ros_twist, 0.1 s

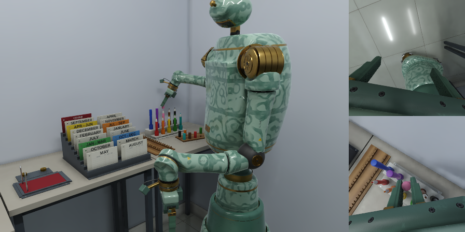R 241 -704 996, 49 -11 -87, -25 -97 -1, 17. L 355 247 775, 0 0 -100, 0 -100 0, 110. Base. Camera 474 1032 1321, -17 -96 -23, -98 18 -1

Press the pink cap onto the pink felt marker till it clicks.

right_twist: {linear: {x: 0.000, y: 0.000, z: 0.000}, angular: {x: 0.00, y: 0.00, z: 0.00}}
right_gripper: {position: 0.000}
left_twist: {linear: {x: 0.000, y: 0.000, z: 0.000}, angular: {x: 0.00, y: 0.00, z: 0.00}}
left_gripper: {position: 0.110}
cmd_vel: {linear: {x: 0.000, y: 0.000}, angular: {z: 0.00}}
